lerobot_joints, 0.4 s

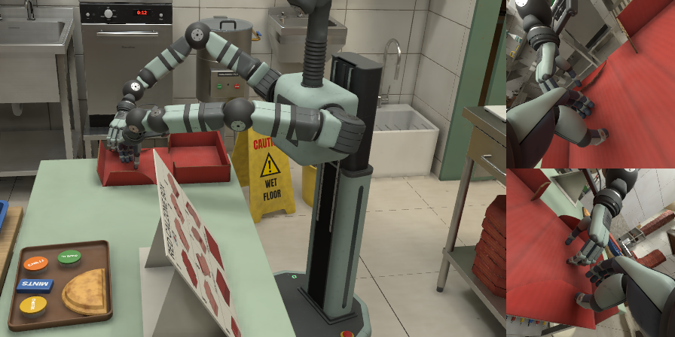R joints 133 32 -5 86 -37 -25 -60, 577 -266 888, 17 19 -97, 60 76 26, 32, tips 14 21 104, 18 66 105, 3 66 105, -10 66 102. L joints 105 -22 29 32 -15 -53 -49, 565 -176 874, 0 0 -100, -7 100 0, 40, tips 12 -14 104, 17 -70 105, 3 -63 104, -11 -66 102. Torso joints 624. Base. Camera 999 1440 1674, -42 -79 -44, -89 45 5
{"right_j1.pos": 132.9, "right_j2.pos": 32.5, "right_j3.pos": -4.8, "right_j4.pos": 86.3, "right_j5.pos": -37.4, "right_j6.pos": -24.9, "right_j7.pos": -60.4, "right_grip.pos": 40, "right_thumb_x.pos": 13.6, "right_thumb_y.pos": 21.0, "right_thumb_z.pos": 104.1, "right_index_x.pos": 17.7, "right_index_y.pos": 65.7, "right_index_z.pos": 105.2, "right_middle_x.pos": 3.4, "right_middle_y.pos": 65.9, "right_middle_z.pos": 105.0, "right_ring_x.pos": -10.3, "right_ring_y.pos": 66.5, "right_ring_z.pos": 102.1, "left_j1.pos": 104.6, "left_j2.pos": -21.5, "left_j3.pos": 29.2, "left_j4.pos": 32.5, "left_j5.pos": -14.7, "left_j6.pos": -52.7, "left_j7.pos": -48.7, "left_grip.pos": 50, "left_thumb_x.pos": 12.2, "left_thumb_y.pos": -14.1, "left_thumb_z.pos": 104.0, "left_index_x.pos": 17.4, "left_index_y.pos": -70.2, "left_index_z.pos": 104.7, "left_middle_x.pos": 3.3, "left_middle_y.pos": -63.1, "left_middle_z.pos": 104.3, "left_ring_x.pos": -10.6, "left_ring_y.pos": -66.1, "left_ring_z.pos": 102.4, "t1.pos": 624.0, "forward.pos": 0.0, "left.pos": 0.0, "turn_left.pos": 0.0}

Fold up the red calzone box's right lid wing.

{"right_j1.pos": 135.5, "right_j2.pos": 35.2, "right_j3.pos": -5.4, "right_j4.pos": 85.6, "right_j5.pos": -36.5, "right_j6.pos": -28.9, "right_j7.pos": -61.1, "right_grip.pos": 49, "right_thumb_x.pos": 13.4, "right_thumb_y.pos": 13.3, "right_thumb_z.pos": 104.6, "right_index_x.pos": 17.6, "right_index_y.pos": 65.2, "right_index_z.pos": 105.7, "right_middle_x.pos": 3.4, "right_middle_y.pos": 66.3, "right_middle_z.pos": 105.1, "right_ring_x.pos": -10.4, "right_ring_y.pos": 67.1, "right_ring_z.pos": 102.0, "left_j1.pos": 102.9, "left_j2.pos": -21.8, "left_j3.pos": 28.8, "left_j4.pos": 31.9, "left_j5.pos": -14.3, "left_j6.pos": -52.6, "left_j7.pos": -49.2, "left_grip.pos": 34, "left_thumb_x.pos": 12.9, "left_thumb_y.pos": -18.3, "left_thumb_z.pos": 103.7, "left_index_x.pos": 17.4, "left_index_y.pos": -62.7, "left_index_z.pos": 104.9, "left_middle_x.pos": 3.3, "left_middle_y.pos": -63.6, "left_middle_z.pos": 105.0, "left_ring_x.pos": -10.5, "left_ring_y.pos": -66.3, "left_ring_z.pos": 102.4, "t1.pos": 622.2, "forward.pos": -0.1, "left.pos": 0.1, "turn_left.pos": 0.0}
